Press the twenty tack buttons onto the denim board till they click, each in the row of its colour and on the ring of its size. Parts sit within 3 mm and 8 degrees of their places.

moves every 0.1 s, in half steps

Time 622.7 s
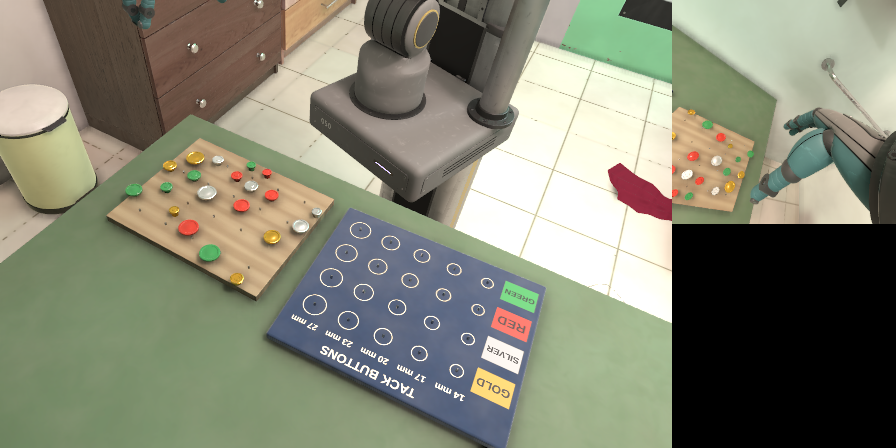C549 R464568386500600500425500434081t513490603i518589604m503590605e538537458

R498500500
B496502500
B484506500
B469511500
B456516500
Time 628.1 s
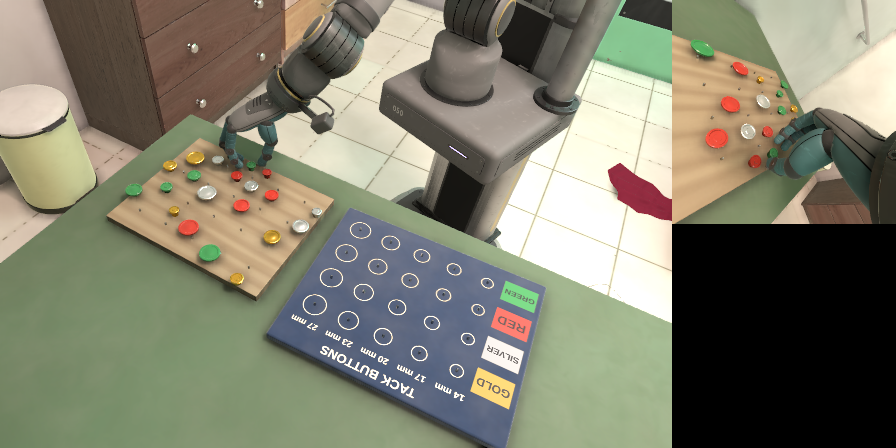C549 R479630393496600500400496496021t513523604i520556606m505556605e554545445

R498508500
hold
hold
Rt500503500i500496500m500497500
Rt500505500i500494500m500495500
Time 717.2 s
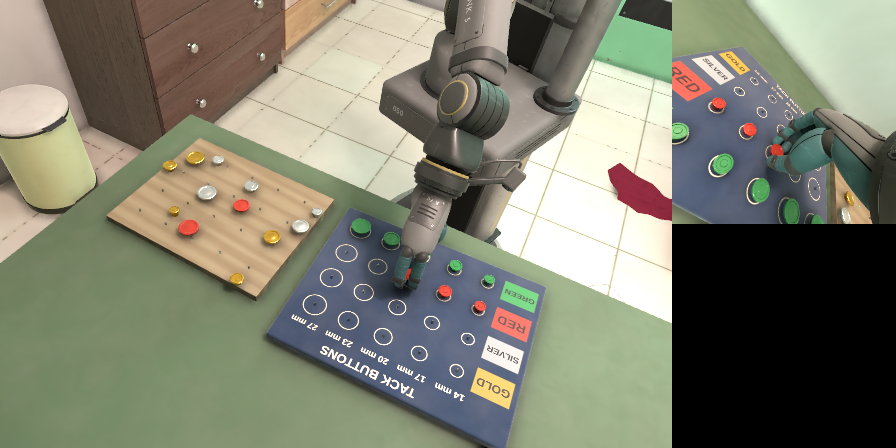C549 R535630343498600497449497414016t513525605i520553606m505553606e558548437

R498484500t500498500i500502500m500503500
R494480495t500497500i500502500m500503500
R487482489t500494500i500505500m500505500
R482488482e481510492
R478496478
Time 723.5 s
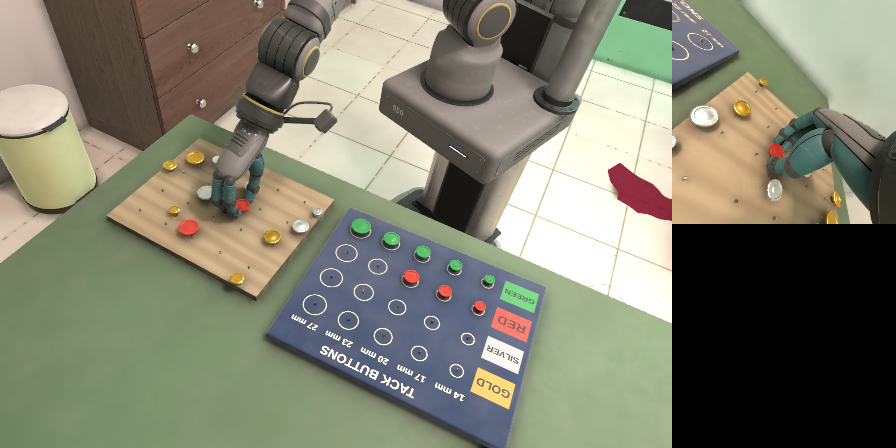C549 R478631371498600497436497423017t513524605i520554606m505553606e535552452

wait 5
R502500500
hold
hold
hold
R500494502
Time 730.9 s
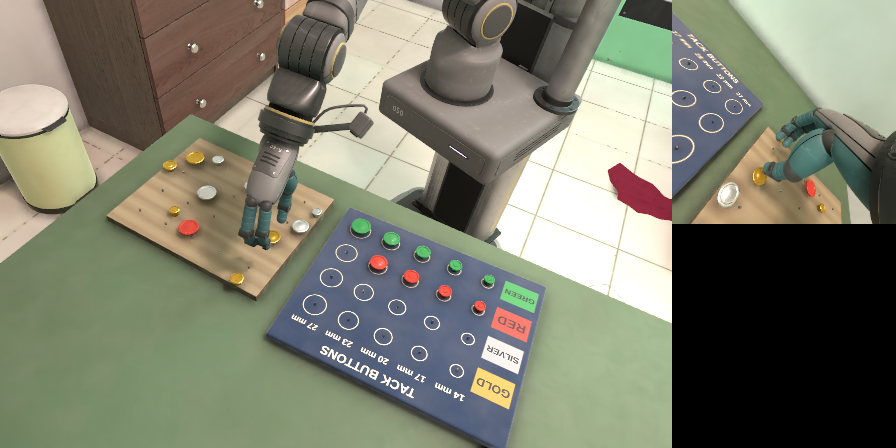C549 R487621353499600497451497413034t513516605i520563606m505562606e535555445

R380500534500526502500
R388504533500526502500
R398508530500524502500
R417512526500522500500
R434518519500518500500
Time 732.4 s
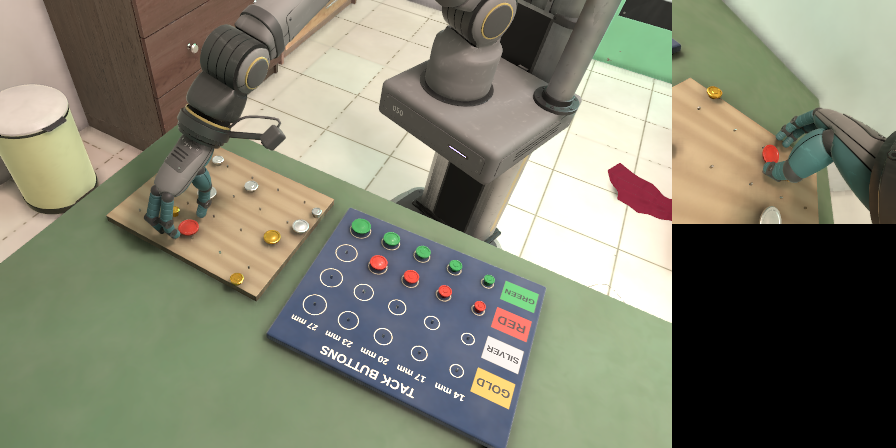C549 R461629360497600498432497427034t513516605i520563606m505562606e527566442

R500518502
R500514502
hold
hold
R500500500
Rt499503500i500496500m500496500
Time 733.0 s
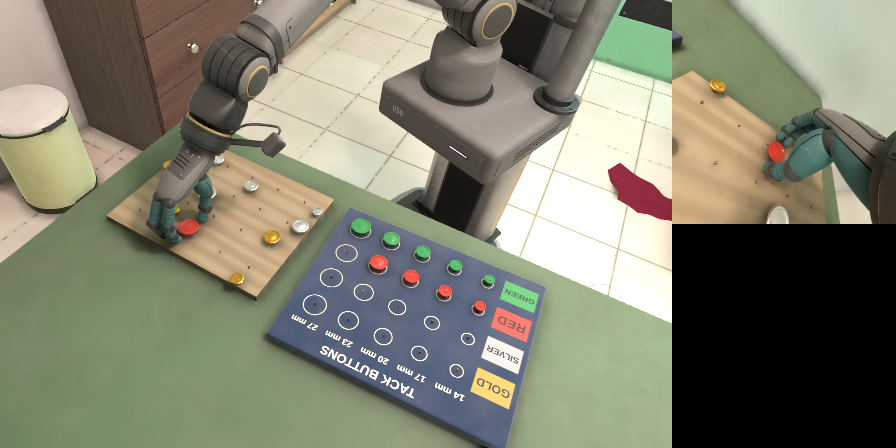C549 R461631360497600498432497427034t513516605i520563606m505562606e526567442

Rt499505500i500494500m500494500
Rt500505500i500494500
Rt500505500i500494500m500494500
Rt500505500i500494500m500494500
Rt500500499i500498500m500496500
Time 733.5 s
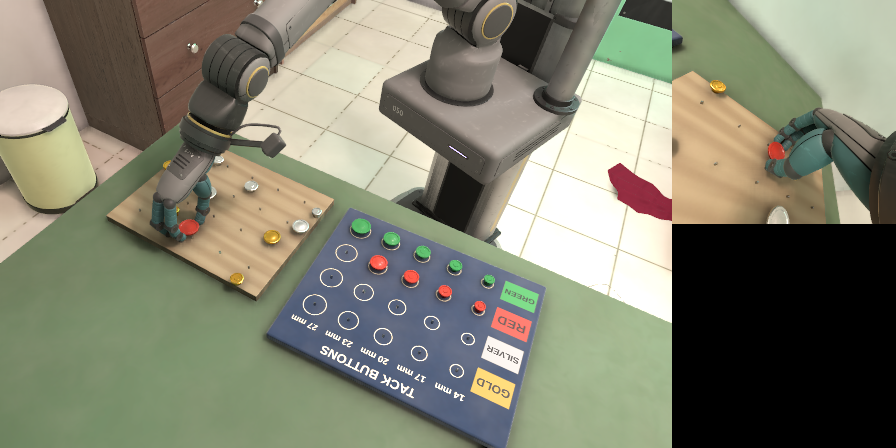C549 R461631360497600498432497427022t513521605i520556606m505555606e526567441

Rt500505499i499497499m500498499
hold
Rt501508499i500497499m500498499
Rt501506499
Rm500497499
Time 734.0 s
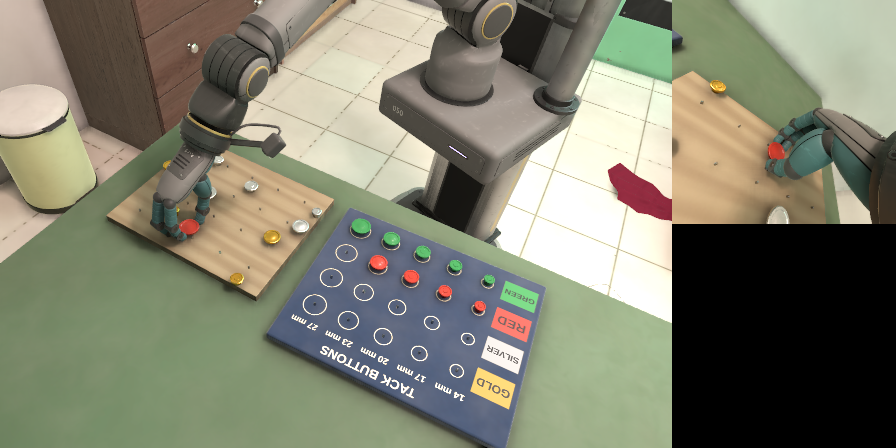C549 R461631360497600498432497427021t513521605i521555606m505555606e526567441

hold
hold
R500492500
R502484500
R506468501498496500500
R516456500498492500500e502484516
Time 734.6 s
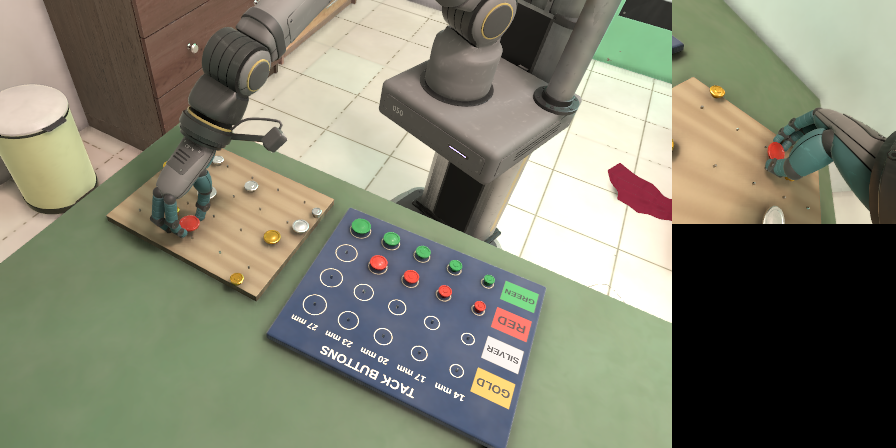C549 R462628360497600497433496426021t513521605i521555606m505555606e527566442

R541452496500486500500e510472523
R567456491500482500500
R594470487500480500500
R610484485500480498500
R618494484500478498500
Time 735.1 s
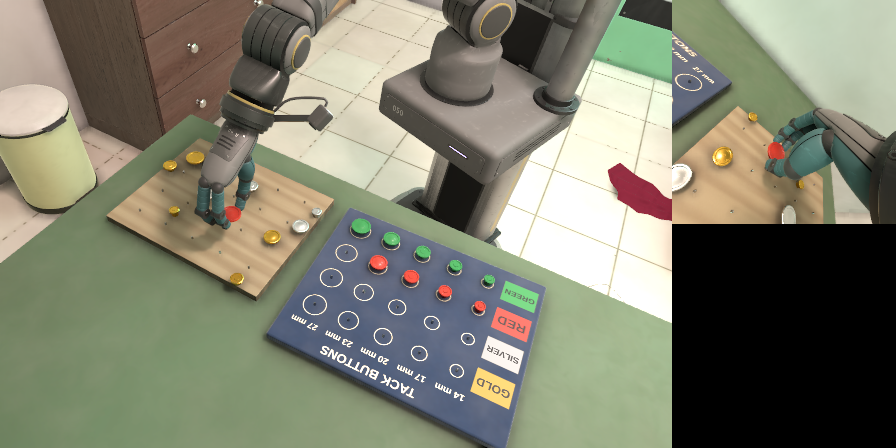C549 R479621358498600497443496418021t513521605i521555606m505555606e532558447

R620498484500478498500
R620498484500478500500
R618500484500478500500
R612506485500478500500
R600510486500478498500
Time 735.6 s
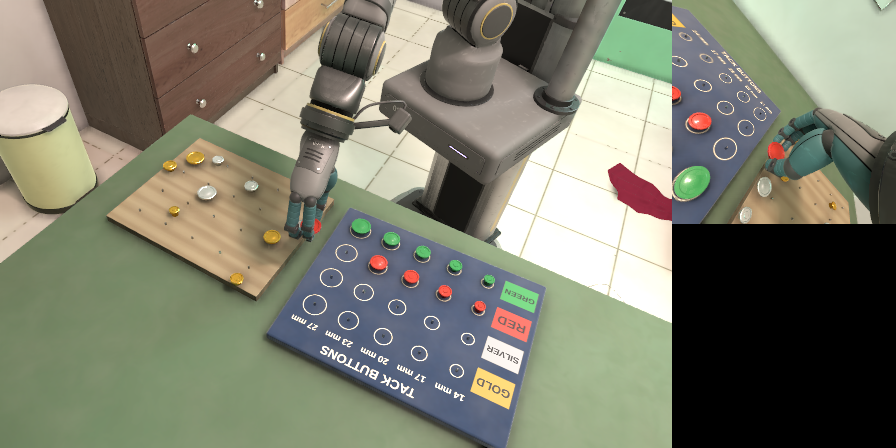C549 R504622354498600496458496410021t513521605i521555606m505555606e541549449

R579518490500480498500
R559524492500482498500
R535526495500488500500
R518524498500492500500
R506514499500496500500
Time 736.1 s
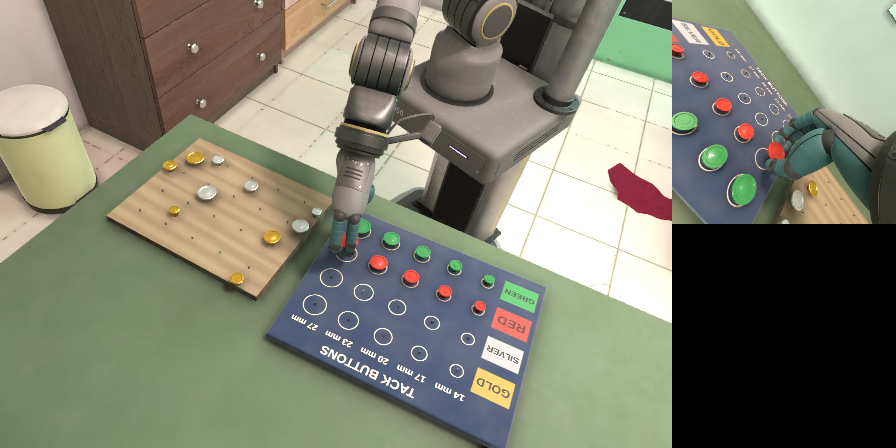C549 R514626353498600496467496406021t513521605i521555606m505555606e543548448

hold
hold
hold
R498506502
R498512502
R498518504
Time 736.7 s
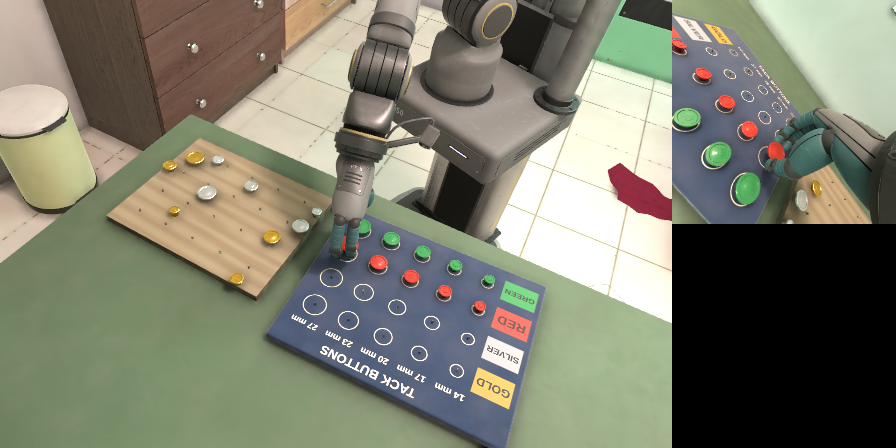C549 R514628353499600496468496405021t513521605i521555606m505555606e542549448

R498516502
R498512502
R498508500
hold
hold
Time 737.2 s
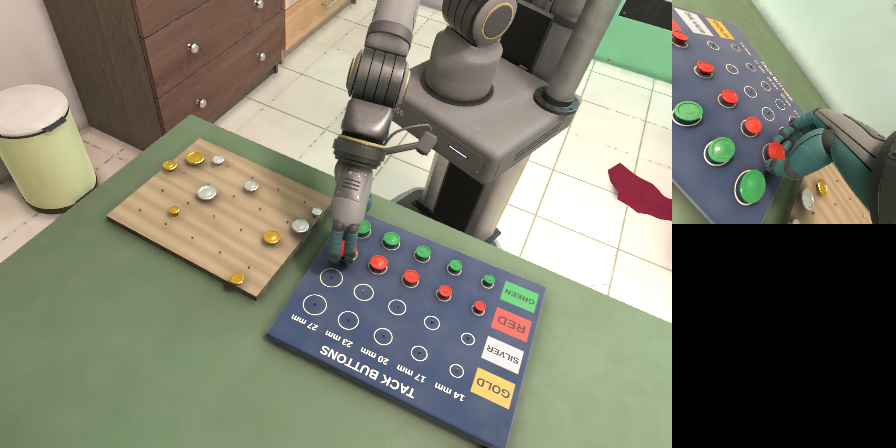C549 R514631353499600496468496405021t513521605i521555606m505555606e542550447

hold
Rt501505499m500498499
R500498502t500502500i500499500m500499500
R500494502t500499500i500501500m500501500
R500488500t500499500i500502500m500502500
R498482498t500498500i500502500m500502500
R496478496t500497500i500503500m500503500
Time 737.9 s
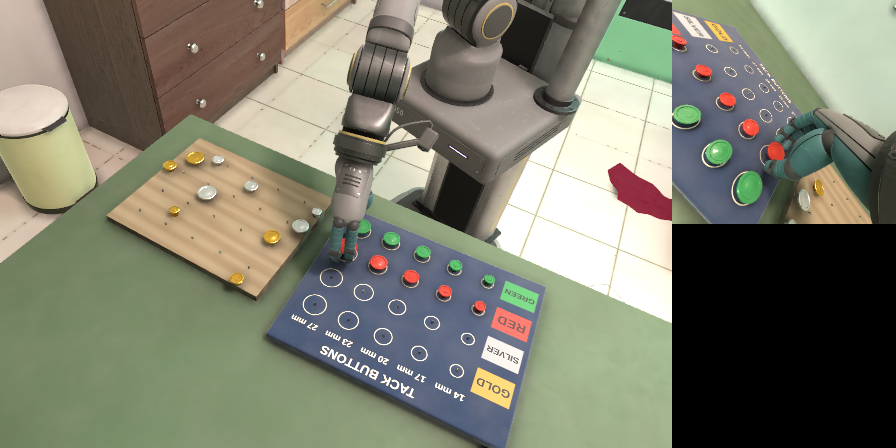C549 R514629353499600496468496405025t513519605i521557606m505557606e542549448

R493482487t500495500i500506500m500506500
R488488479t500498500
R487498473i499503500
R486504475
R491510485m500500499
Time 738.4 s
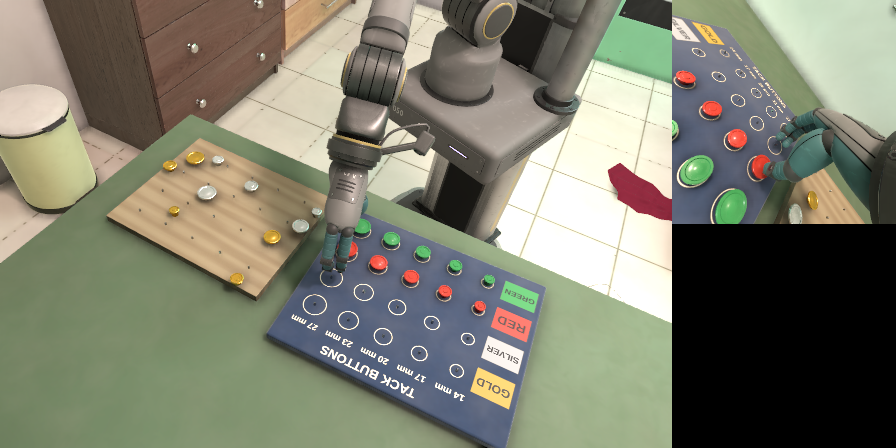C549 R512627348499600497468496405033t513516605i520562606m505562606e540551445

R497516494
R498520500i500499500
R498526502t500501499
R498532502
R498534502t500502500
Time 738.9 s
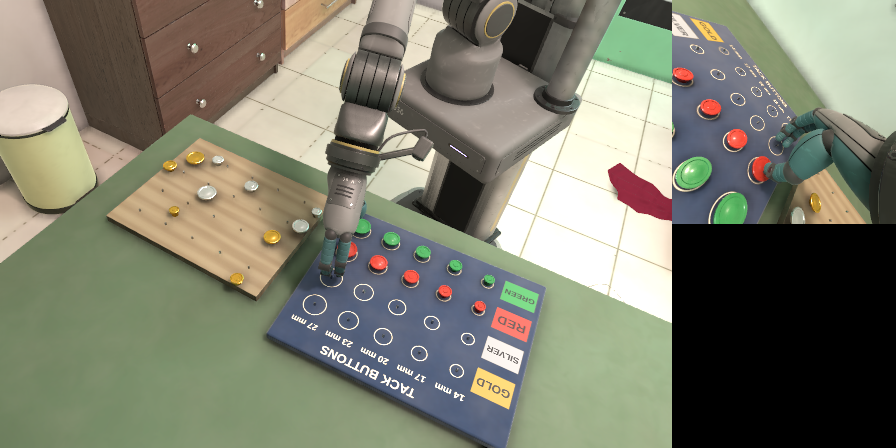C549 R512628348499600496468496405033t512516604i520561606m505562605e540553444

R498534500
R498534500
hold
Rt501502501
hold
R498530500
R498512500t501502502
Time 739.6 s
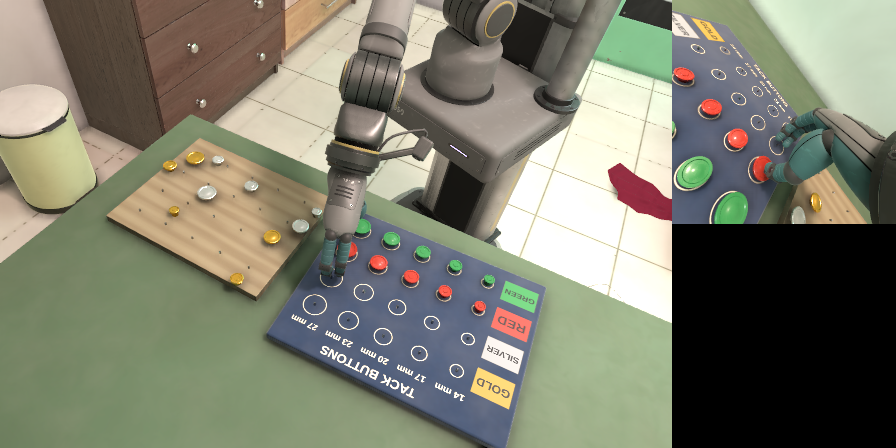C549 R512629348499600497468497405033t512516604i520561606m505562605e539553443

R498492500i500496499m500498500
R498484500t501503501i500495500m500496501
R498482500t500506500
R497480506498506502500t500504499i500499500m500499500
R495482510500516500500t500507498i500498499m500498499
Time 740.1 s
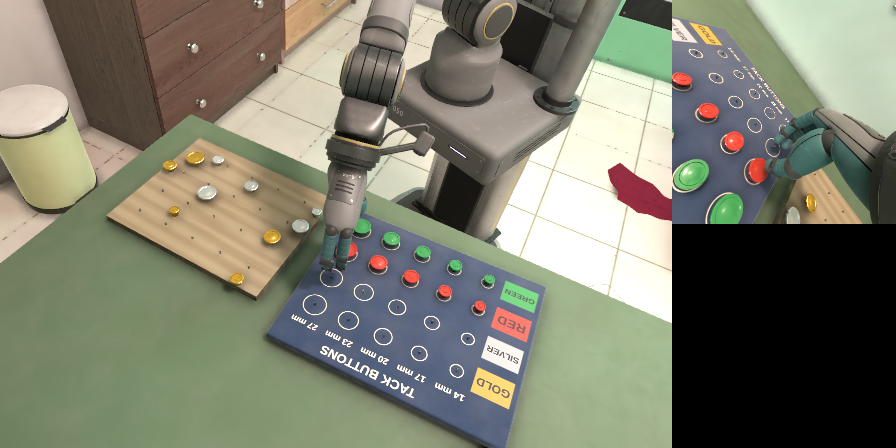C549 R512626348499600497467497406024t513521605i520557606m505558606e540552445

R494482518500528500500t500501500i500499500m500498500
R491484525500536500500m500498500
R489488533500542500500
R486492535500544500500
R486494535500546500500
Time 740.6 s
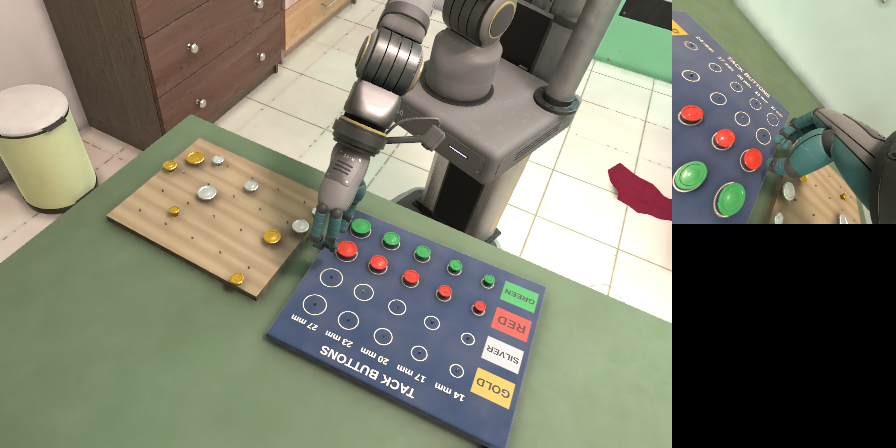C549 R510623353498600497444497417021t513522605i520556606m505557605e550547445

R486496535500546500500
R488498537500548500500
R488498537500546500500
R486498537500546502500
R486500537500546502500
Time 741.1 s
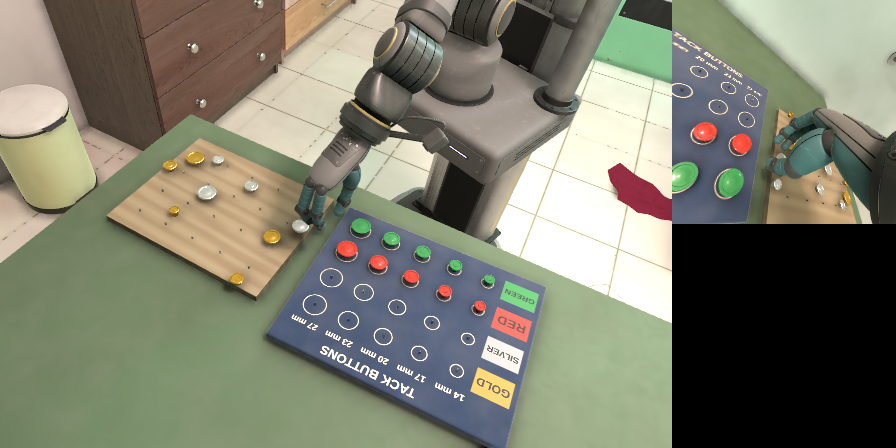C549 R507623361497600498419497441021t513522605i520556606m505556605e557544445

R486502535500548500500e508498499
R486504535500548500500
R487506533500546500500
R489508529500544500500
R492510523500540500500
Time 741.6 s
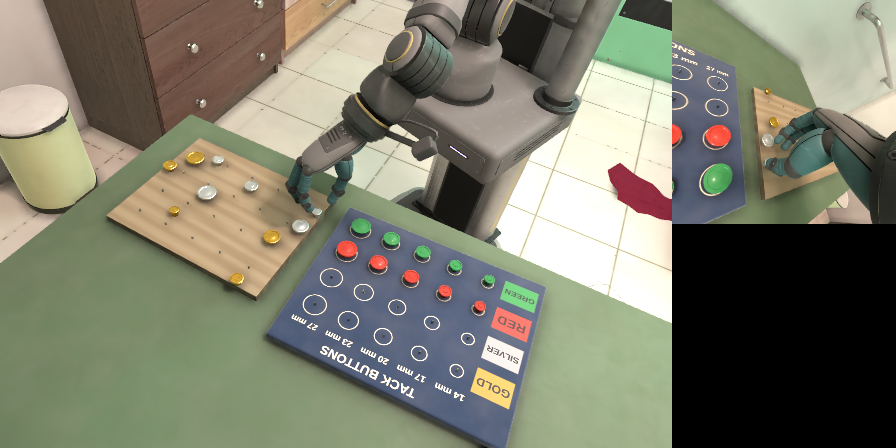C549 R505624368496600498404496472021t513522605i520556606m505556605e559544444

R494512516502536500500
R497510510502526500500
R498508504500518500500
R498504502
hold
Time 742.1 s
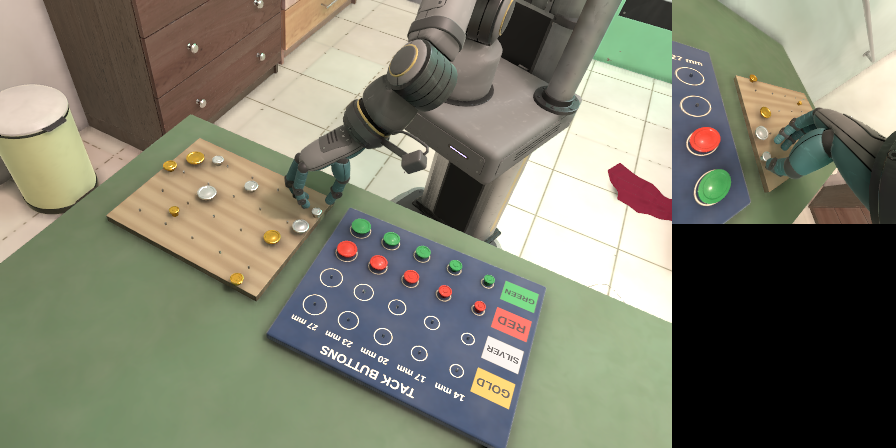C549 R504626370496600499401496491021t513522605i520556606m505556605e559545441

hold
hold
R500510500
R500520500
R500526502
R500524502
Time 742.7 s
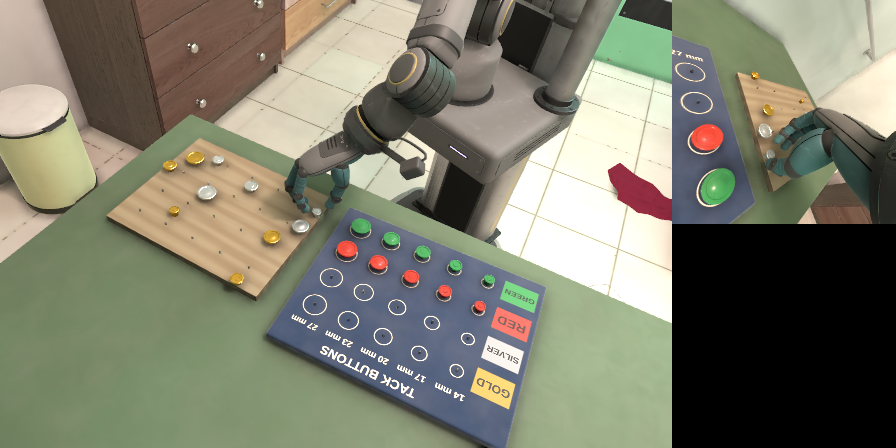C549 R504628370496600499400496491021t513522605i520556606m505556605e558546440

R500520500
R498514500
R498508500
hold
hold
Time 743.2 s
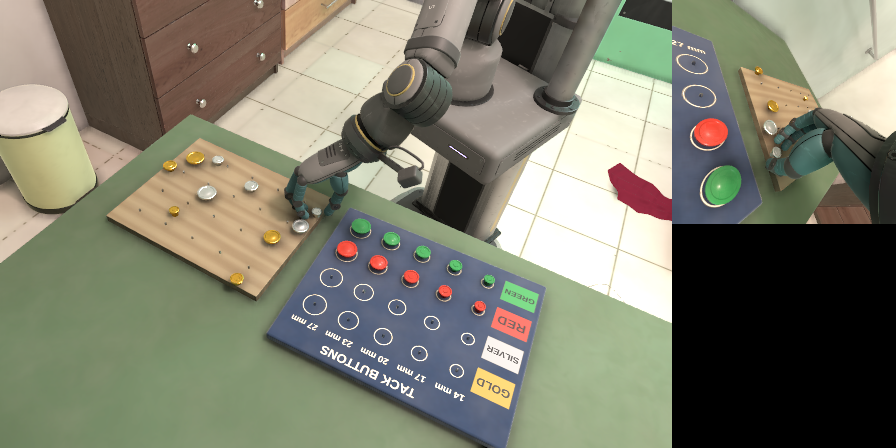C549 R504631370496600499400496491021t513522605i520556606m505556605e558547439

Rt500504500i500496500m500497500
Rt500506500i500494500m500495500
Rt500506500i500494500m500495500
Rt500506500i500493500m500495500
Rt500506500i500493500m500495500
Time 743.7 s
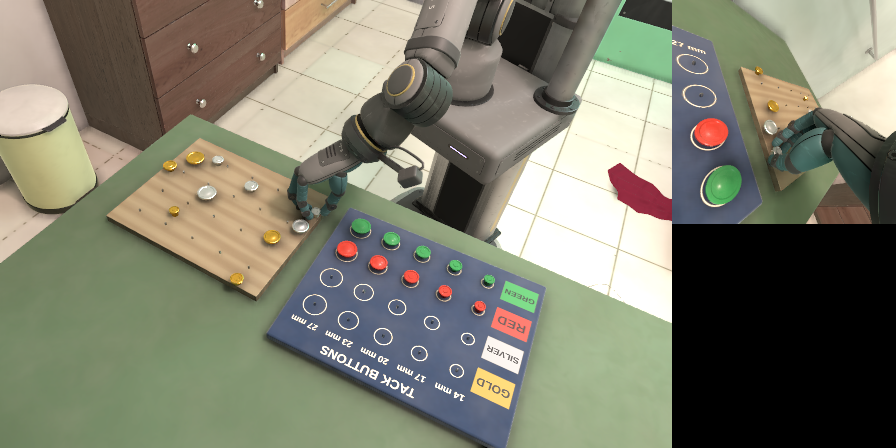C549 R504631370496600499400496491009t513528605i520549606m505550605e558547439

Rt500501500i500498500m500495500
Rt500503499i500498499m500499500
Rt501508498i499494498m500498499
Rm500499499
hold
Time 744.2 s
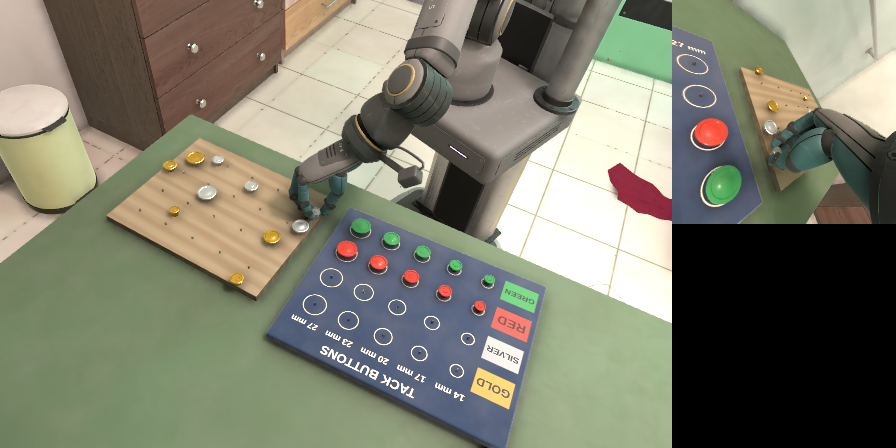C549 R504631370496600499400496491007t512529605i521548606m505549606e558547439

Rm500498499
hold
hold
R500494502
R500486500
R502472498500492500500
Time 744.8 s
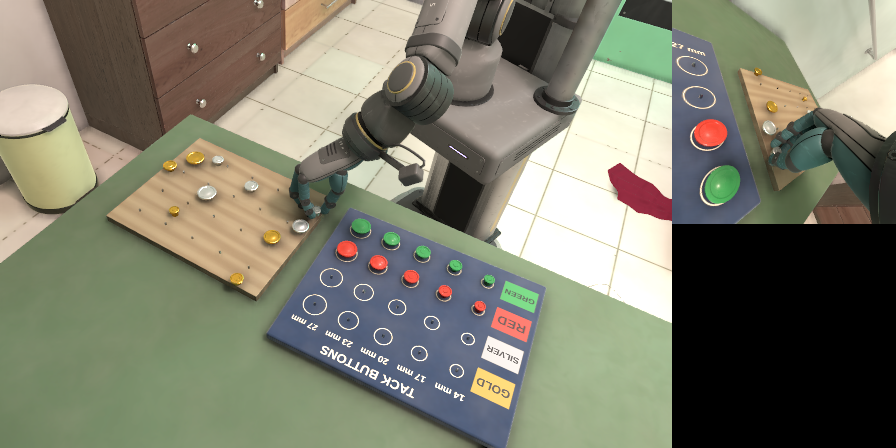C549 R504630370496600499400496491007t512529605i521547606m505549606e558546439

R507460493500484500500
R523454476500472500500
R540456458500464500500
R556468439500458500500
R567482430500456500500
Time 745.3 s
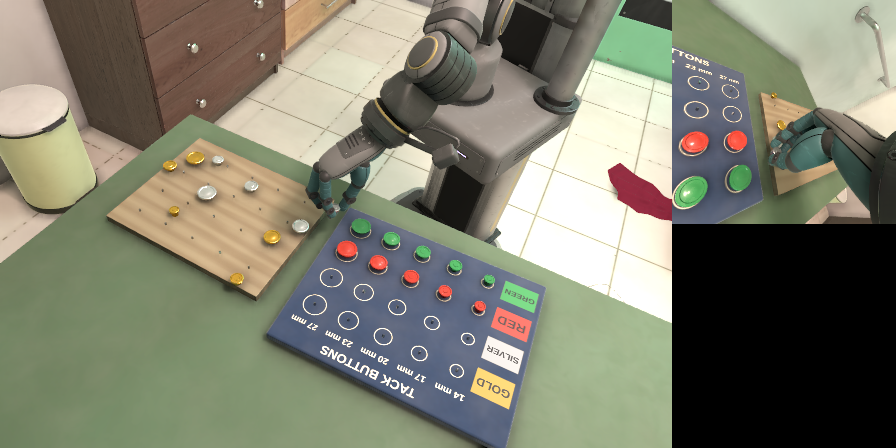C549 R512622362496600499405496468007t512529605i521547606m505549606e560544442

R574492425500454498500
R576496423500454498500
R576498421500454500500
R574500421500454500500
R574500421500454500500
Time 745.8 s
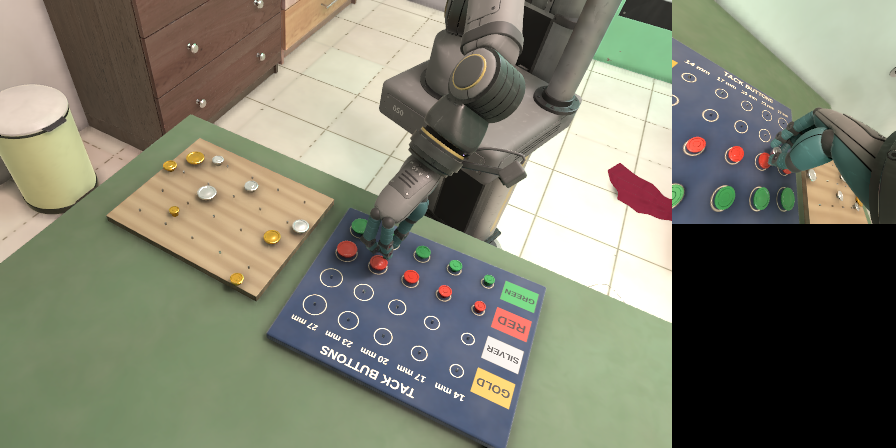C549 R528621345497600498422497438007t512529605i521547606m505549606e560547438

R574500423498454500500
R574500423498454500500
R574502425498452498500t502507498
R569506429500452498500
R561510436498454500500
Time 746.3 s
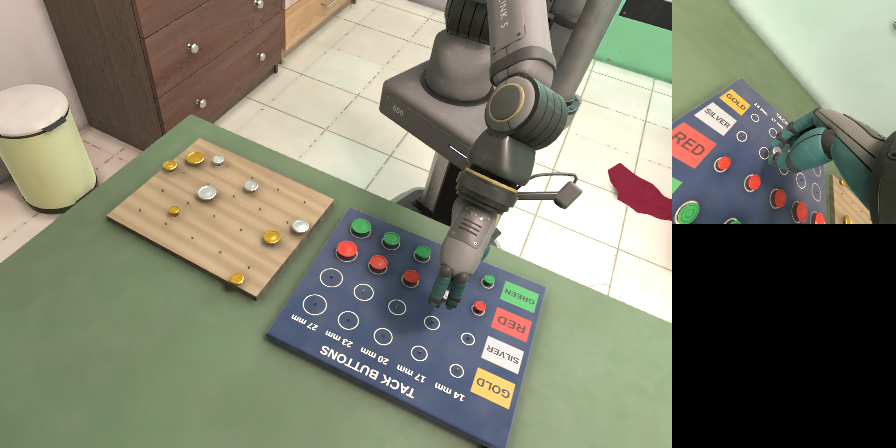C549 R544622329498600498448497415007t513529605i521548606m505549606e559552430

R549518449498460500500
R536524461498466500500
R520524478500474498500
R509522491500482498500
hold
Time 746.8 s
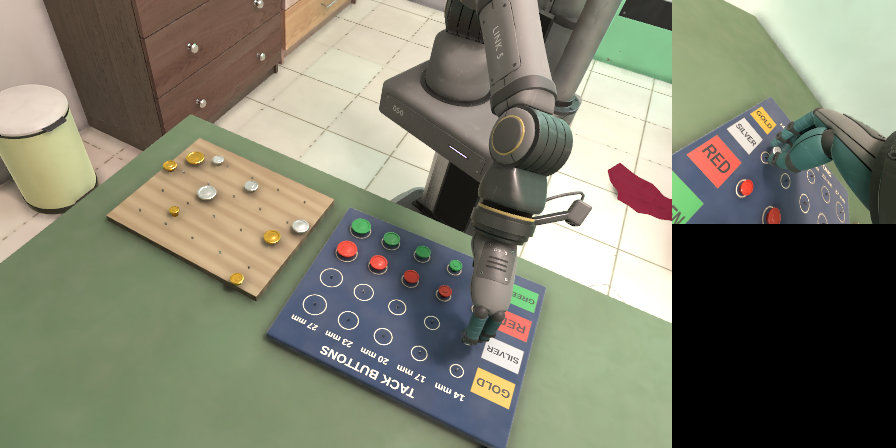C549 R551627322499600497467497406007t513529605i521548606m505549606e556558425

hold
hold
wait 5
R498504502
R498510502
R498514502
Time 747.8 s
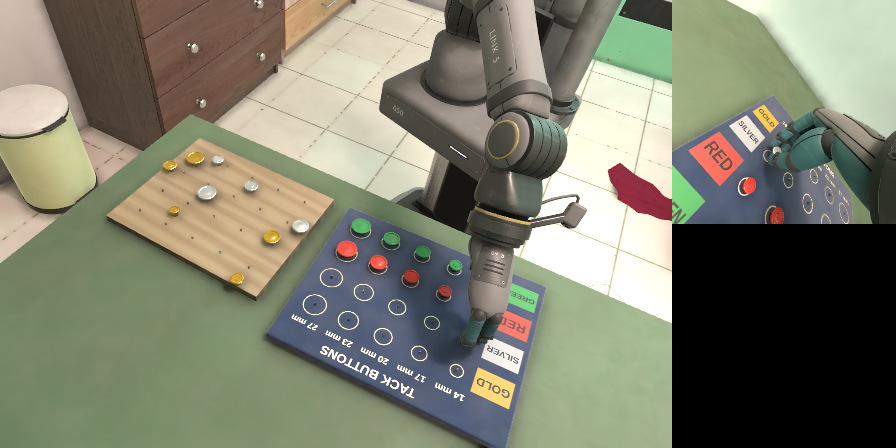C549 R550628322499600497468497405007t513529605i521548606m505549606e555558424

R500514502
R500510502
R500508502
hold
hold
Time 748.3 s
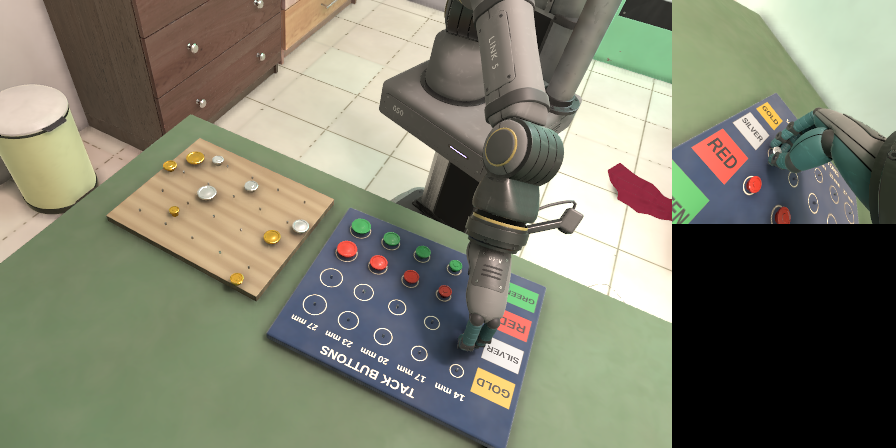C549 R551630322499600497468497405007t513529605i521548606m505549606e556559424

hold
R498498502t502505499i499496499
R498496502t501502500i500499500m500499500
R498492502t500499500i500501500m500501500
R498488500t500499500m500502500
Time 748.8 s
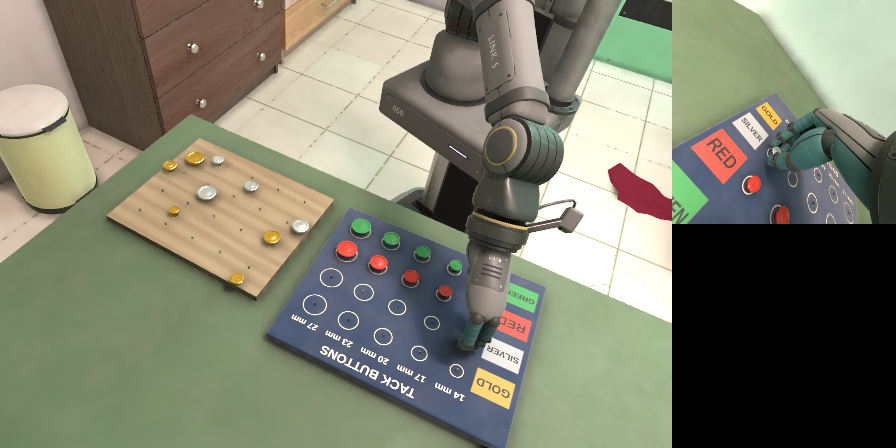C549 R551630322499600497468497405009t513528606i521549607m505550606e556559424

R498482500t500498500i499502500m500502500e494500503
R496478496t500498500i500502500m500503500e492502503
R491480487t500495499i500507499m500506500
R486486478t500491499i499511499m500510500
R484498476t500493499i499509499m500507499
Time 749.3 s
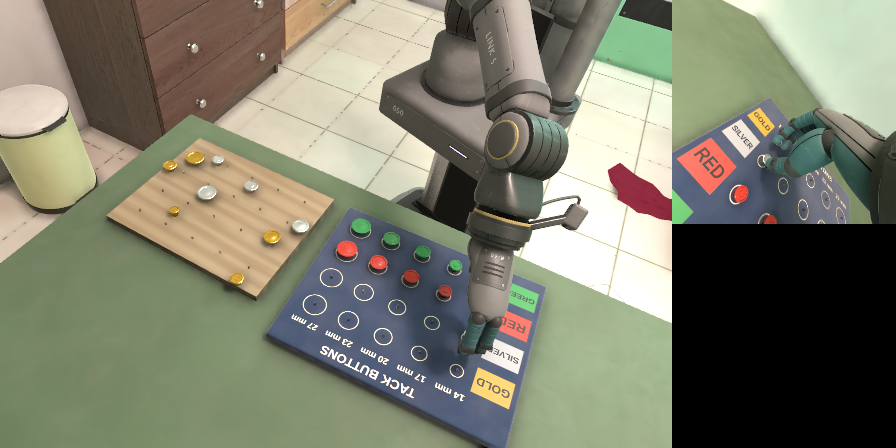C549 R549626320499600497468497405024t513521605i521557606m505558606e554560423

R486504478
R491510485t500499500i500501500
R495516493
R498522498
R500526502
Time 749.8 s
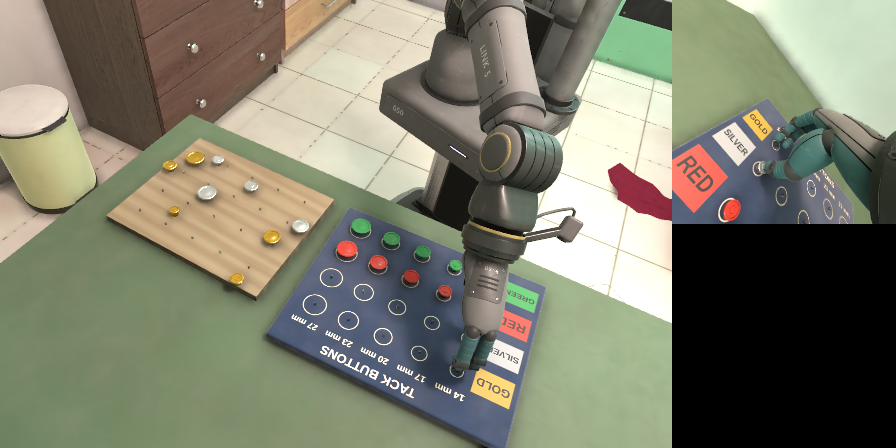C549 R548628317499600497468497405029t512518605i520560606m505560605e553564421

R498534502t500501500
R498540502
R496540500
hold
R496538500500500502500t501500501
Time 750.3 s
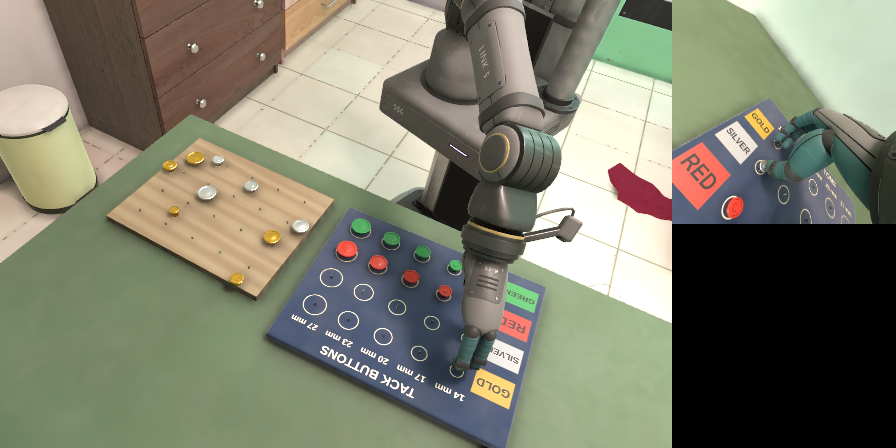C549 R548629318500600497468497405028t512519604i520560606m505560605e553564420

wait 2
R496538498
R496534498t501499502
R496512498
R496490498t501500501i500498499m500498500
R494476499t500501500i500497499m500499500
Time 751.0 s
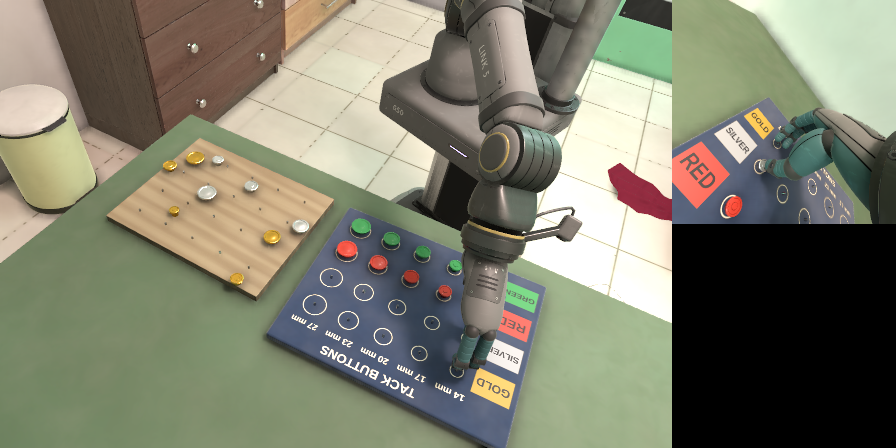C549 R548628318500600498468498405027t513520605i520559605m505560605e553564421

R491464505t500504499i500496500m500498500
R476460524498502502500m500498500
R458466540t499500500i500501500m500499500
R433478562500506500500t499498500
R418486576500506500500
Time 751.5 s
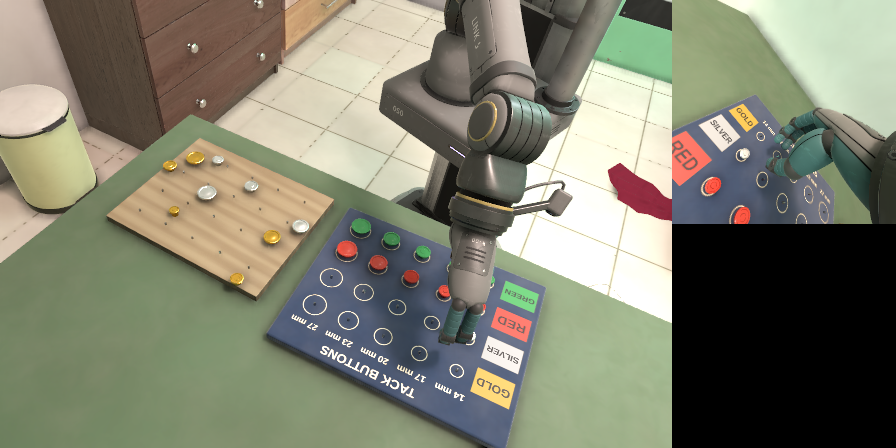C549 R542622323499600497467496406023t513522604i520557605m505558605e552558427

R407494587500508500500
R404496591500508500500
R404498593500508500500
R404500593500508500500e473476568
R402500593500510498500
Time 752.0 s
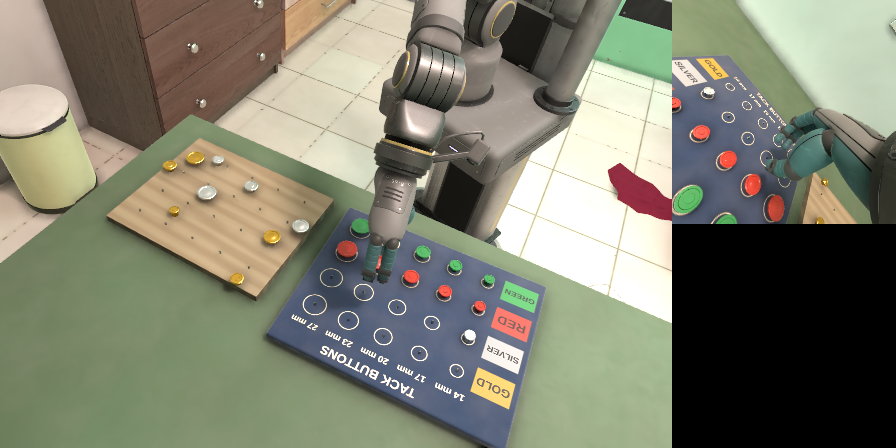C549 R522621342498600496461496408024t513521604i520558605m505558605e547550441

R402500591500510498500
R402500591502508500500
R404500591502508500500
R404500591502508500500
R402500591500508500500
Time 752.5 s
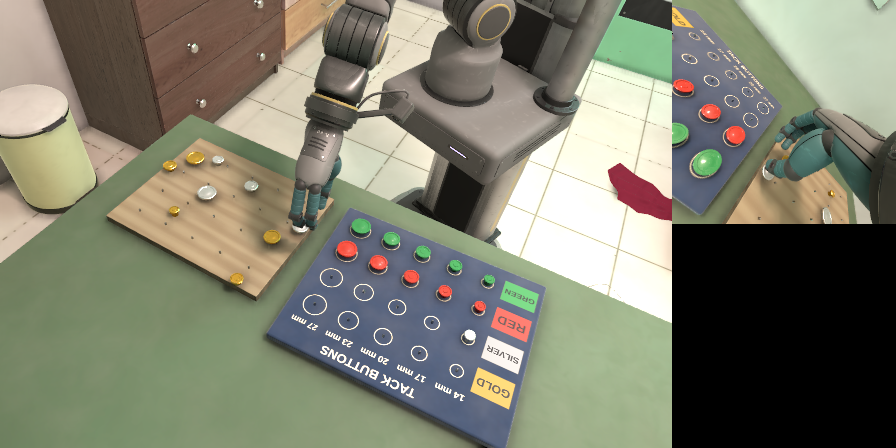C549 R501621361498600497455496411024t513521604i520558605m505558605e542547454

R402498591500508500500
R402500593500508500500
R404500593500510500500
R404502591500510500500
R411502584500510500500
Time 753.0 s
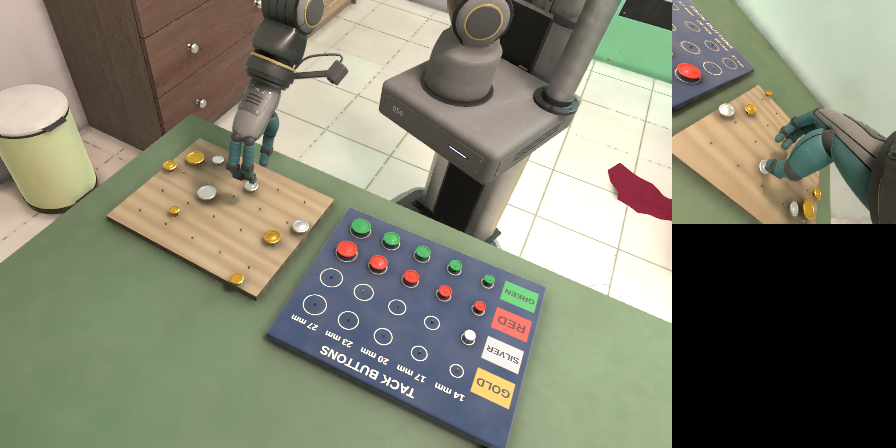C549 R481621381498600497450496414024t513521604i520558605m505558605e537549465

R418506576500508500500
R433512562500506500500e473520533
R449518549500506500500e475520526
R467522531e482514514
R482522518502504500500e489510505
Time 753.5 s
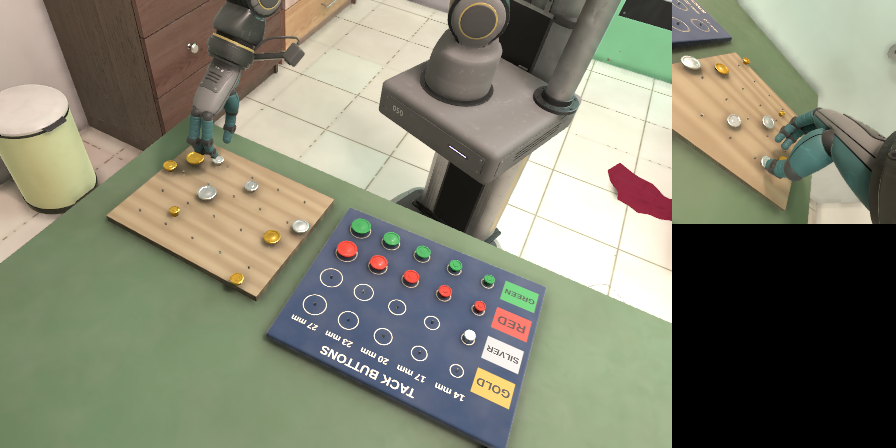C549 R467624394498600497445496416024t513521604i520558605m505558605e531553472

hold
R498508502
hold
hold
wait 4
R502500498
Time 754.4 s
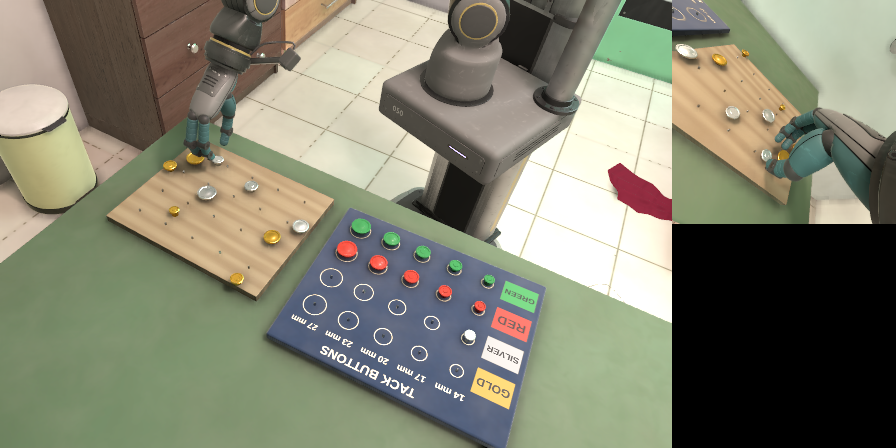C549 R466626395498600497445497417024t513521604i520558605m505558605e530553472

hold
hold
hold
hold
R500508500
R500518502
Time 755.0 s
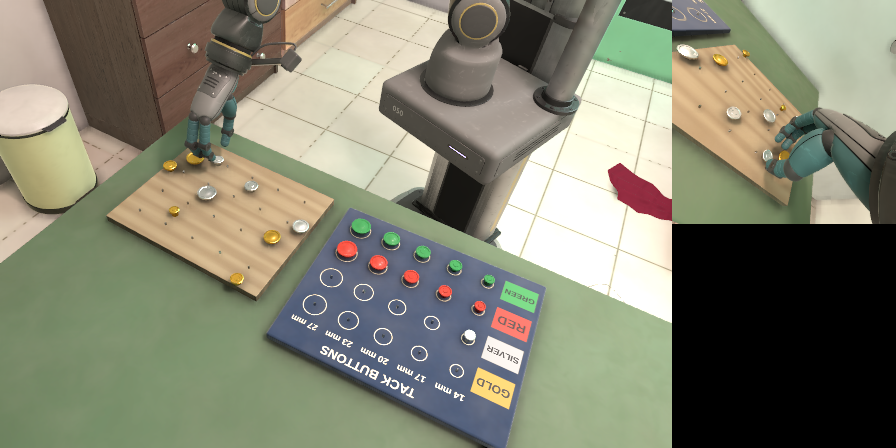C549 R466626395498600497445497417024t513521604i520558605m505558605e530553472

R500526502
R498524502
R498520500
R500514500
hold
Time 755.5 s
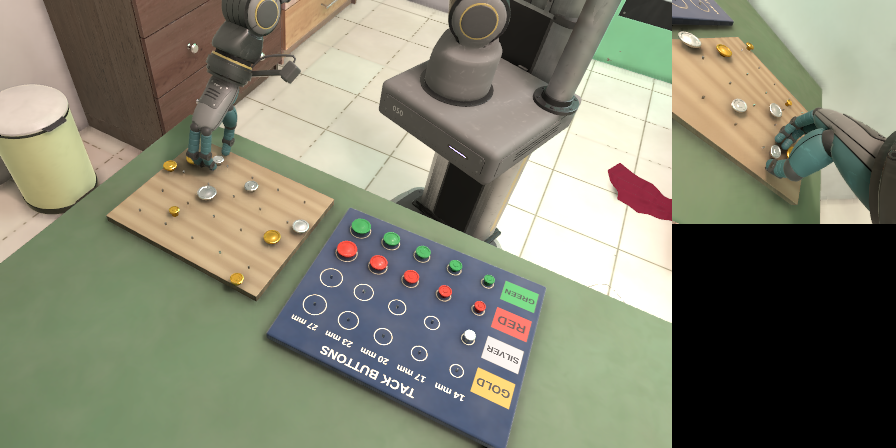C549 R466631395498600497445497417024t513521604i520558605m505558605e529555472

R500504500
hold
Rt500502500i500498500m500498500
Rt500504500i500496500m500496500
Rt500504500
Rt500504500i500496500m500496500
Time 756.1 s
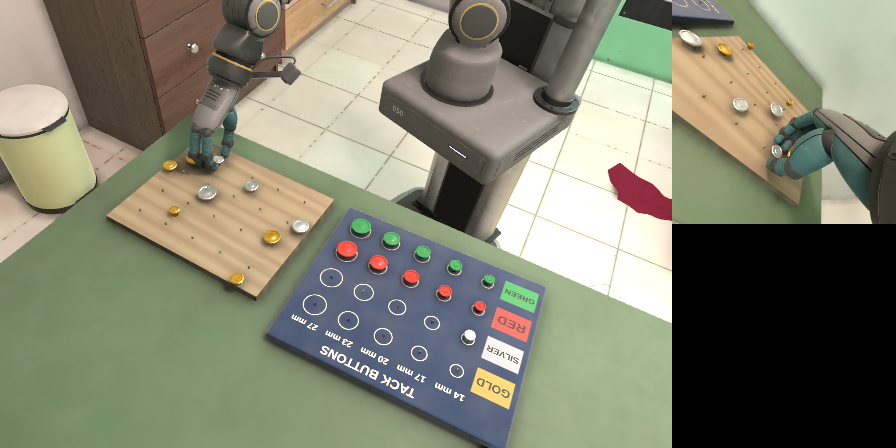C549 R466631395498600497445497417018t513524604i520555605m505554605e529555472

Rt500503500i500496500m500496500
Rt500503500i500496500m500496500
Rt500503500i500496500m500496500
Rt500499500i500501500m500496500
Rt500502500i499499500m500500499
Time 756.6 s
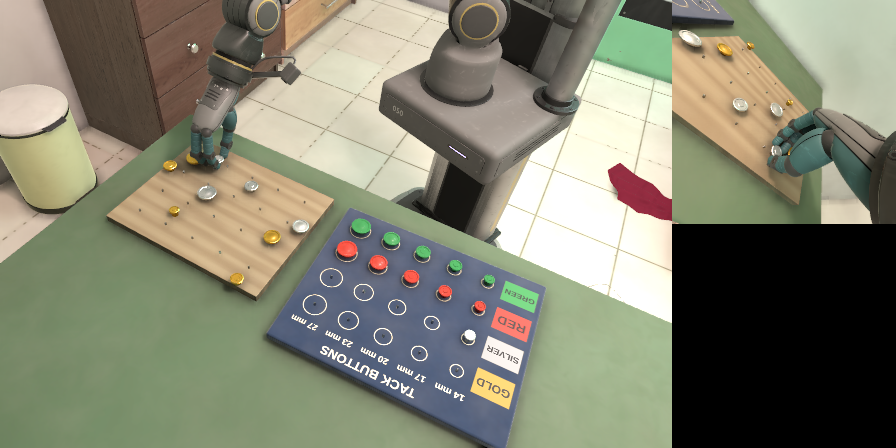C549 R466631395498600497445497417012t513526605i521551605m505550605e529555472

Rt500505499
hold
Ri500497499m500498500
hold
hold
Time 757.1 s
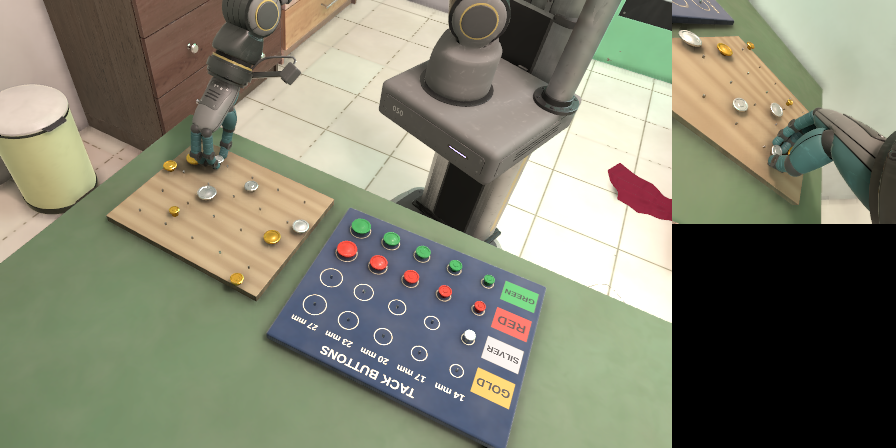C549 R466631395498600497445497417011t512527604i520551605m505550605e529555472

R500492500
R500482498
R507464495
R516452485500496500500
R540450464500494500500
